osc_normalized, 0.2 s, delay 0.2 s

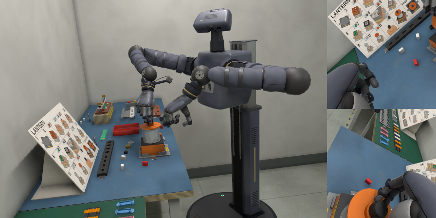R 459 31 160, 0 -1 -100, 63 78 -1, 22, tips 13 29 124, 24 66 125, 6 66 124, -10 43 56, -22 42 51. L 449 291 192, 0 0 -100, -91 42 0, 30, tips 16 -16 107, 16 -78 107, 6 -44 74, -10 -41 66, -21 -39 60. Base. Camera 904 1241 555, -38 -89 -26, -91 41 -9

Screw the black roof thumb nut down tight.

[0.003, 0.006, -0.002, 0.011, -0.008, -0.651, 0.84, 0.000, 0.000, 0.000, 0.000, 0.000, 0.000, 0.000, 0.000, 0.000, 0.000, 0.000, 0.000, 0.000, 0.000, 0.000, 0.000, 0.000, 0.000, 0.000, 0.000, 0.000, 0.39, 0.000, 0.000, 0.000, 0.000, 0.000, 0.000, 0.000, 0.000, 0.000, 0.000, 0.000, 0.000, 0.000, 0.000, 0.000, 0.000, 0.000, 0.000]
